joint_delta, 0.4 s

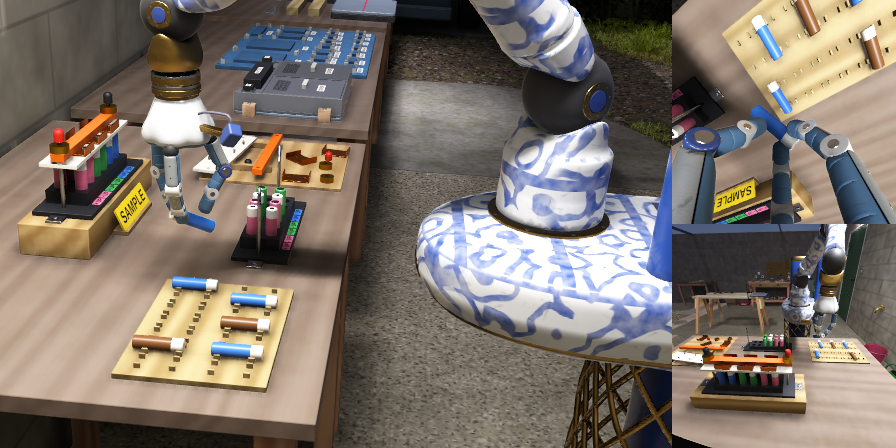R joints -35 39 -37 96 26 56 -40, 537 70 130, -3 -2 -100, 87 48 -4, 22, tips 0 -28 147, 13 4 150, -14 4 150. Torso joints 591. Base. Camera 269 1100 557, 6 -92 -39, -99 -9 5

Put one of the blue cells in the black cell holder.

R735334581643589426002485t500500499i486498494m514498495 B500500500
